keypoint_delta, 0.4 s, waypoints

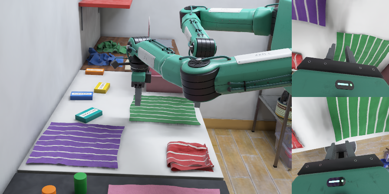R 213 482 1151, -2 100 0, 4 0 100, 32. L -8 486 1156, 0 100 0, 5 0 100, 32. Base. Camera 570, 2 38 93, 100 -4 0

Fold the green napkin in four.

R498501504500500499500500499 L498502504502500499501499499 B500501500
